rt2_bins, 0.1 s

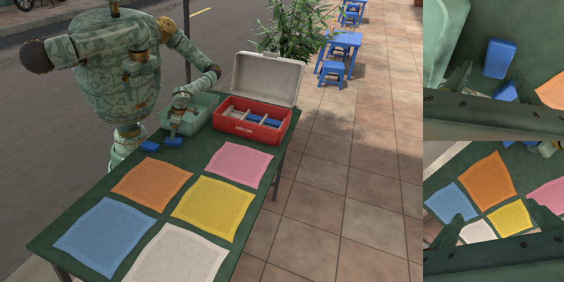R 391 -127 392, 0 0 -100, 0 100 0, 110. L 281 83 61, -16 -12 -98, 61 -79 0, 73. Base. Camera 1200 -644 854, -55 60 -59, 73 69 2

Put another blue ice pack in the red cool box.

0 128 128 128 128 128 128 0 128 129 120 128 128 128 87 128 128 128
